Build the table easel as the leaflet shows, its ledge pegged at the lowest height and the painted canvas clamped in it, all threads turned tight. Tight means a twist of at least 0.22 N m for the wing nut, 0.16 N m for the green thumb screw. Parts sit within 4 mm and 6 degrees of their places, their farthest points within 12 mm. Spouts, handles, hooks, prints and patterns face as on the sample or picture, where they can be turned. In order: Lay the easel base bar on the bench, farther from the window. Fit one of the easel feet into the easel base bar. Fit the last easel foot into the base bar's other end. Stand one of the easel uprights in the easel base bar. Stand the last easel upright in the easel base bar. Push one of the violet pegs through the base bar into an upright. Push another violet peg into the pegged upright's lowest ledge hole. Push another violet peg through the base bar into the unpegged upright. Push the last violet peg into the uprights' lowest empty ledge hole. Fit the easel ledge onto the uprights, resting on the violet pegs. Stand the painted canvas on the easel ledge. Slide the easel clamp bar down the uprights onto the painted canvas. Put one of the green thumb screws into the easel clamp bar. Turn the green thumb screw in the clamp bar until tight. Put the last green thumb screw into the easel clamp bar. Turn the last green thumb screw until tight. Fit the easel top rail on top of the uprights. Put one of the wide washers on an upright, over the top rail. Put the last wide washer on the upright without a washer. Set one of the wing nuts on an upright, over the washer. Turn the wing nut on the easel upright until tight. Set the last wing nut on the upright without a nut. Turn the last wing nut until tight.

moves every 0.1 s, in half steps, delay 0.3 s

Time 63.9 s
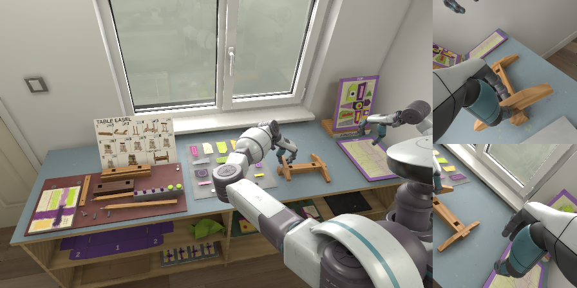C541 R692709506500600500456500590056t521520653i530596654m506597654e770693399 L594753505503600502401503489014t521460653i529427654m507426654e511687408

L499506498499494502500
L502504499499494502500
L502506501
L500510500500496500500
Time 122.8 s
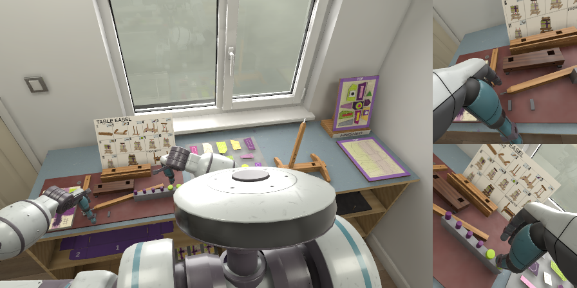C541 R444740461501600500457500590033t522531653i530584655m506585654e564716416 L356757423525597500552487416085t522514652i522372653m508445593e342657294

R406514479t500502500i500499500 L405504514
R391514475t500499500i500502500m500499500e401492492 L392506510
R386514476e397486489 L387504505500500500500
R386512476t500499500e402468496 L387502499
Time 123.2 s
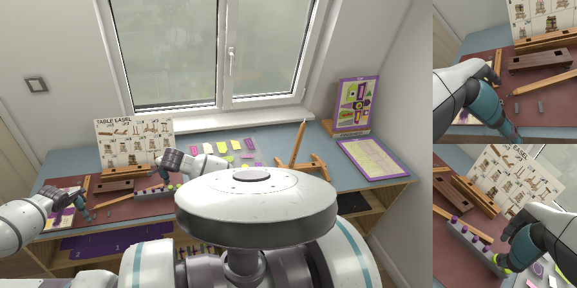C541 R433742458501600500457500590029t522533653i530582654m506584654e552716415 L346757425526597500552486416085t522514652i522372653m508445593e342657296

R386514476e408440511 L388500493500500500500
R388516478e410416519 L386502484
R387520480e408408513 L388502478
R389528481499500502500e401412500 L389502472
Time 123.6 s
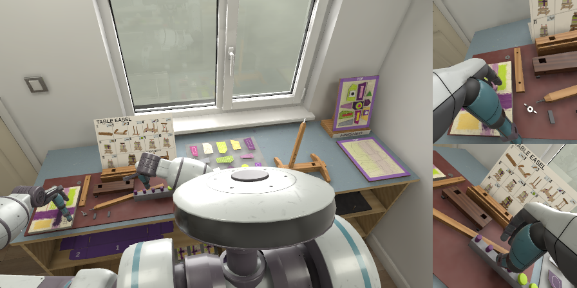C541 R413744454501600500457501591030t521533653i530583654m506584654e536713414 L325758426527596499551485415085t522514652i522372653m508445593e342658299

R393536482e398434479 L391500467
R411552484e409476459 L393500457
R431564488e426506451 L396498454
R462566494 L406498450
